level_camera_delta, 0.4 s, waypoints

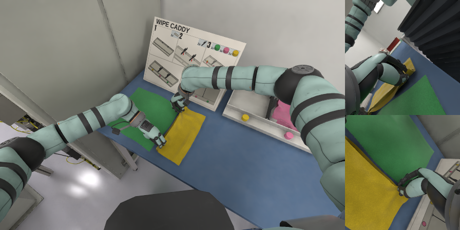R 46 554 408, 33 93 -18, -80 37 46, 0, tips 14 43 101, 20 52 105, 4 35 102. L -47 554 244, 32 93 -18, -80 37 47, 0, tips 14 -35 102, 20 -48 105, 5 -47 105. Base. Camera 576, 1 82 57, 100 -1 0

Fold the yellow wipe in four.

R502500502t500505498i499493498m500500500 Lt500490496i498508497m500508496 B500500500
